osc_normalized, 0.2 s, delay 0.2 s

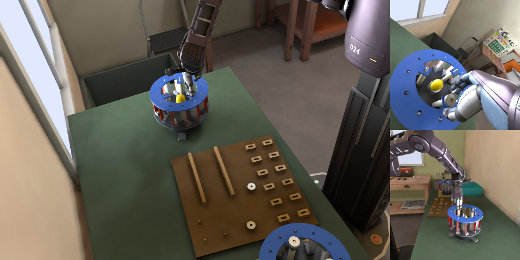R 478 -355 1036, 4 13 -99, -33 -94 -14, 39, tips 13 13 104, 20 65 105, 5 65 105, -9 35 50, -18 34 46. Base. Camera 890 503 1853, -29 -62 -73, -86 51 -9

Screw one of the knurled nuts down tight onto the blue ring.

[0.008, 0.003, 0.013, 0.008, -0.008, 0.688, 0.04, 0.000, 0.000, 0.000, 0.000, -0.007, 0.000, 0.006, -0.001, 0.000, 0.000, 0.001, 0.006, 0.002, -0.006, 0.002, 0.000, 0.000, 0.000]
